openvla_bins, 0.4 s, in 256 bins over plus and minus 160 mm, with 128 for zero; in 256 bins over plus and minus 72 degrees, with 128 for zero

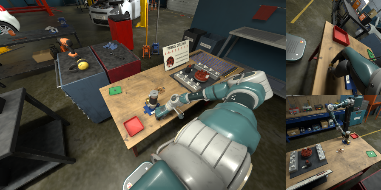R 129 189 746, 1 64 76, -98 17 -13, 3, tips 17 34 124, 16 58 126, 7 45 63, -10 43 56, -22 41 51. Base. Head -38 50. Camera 1551, 0 -64 -77

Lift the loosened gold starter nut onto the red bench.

128 128 128 128 128 128 22 128 122 129 127 134 129 128 128 128 128 128 128 128 128 128 128 128 128 128 128
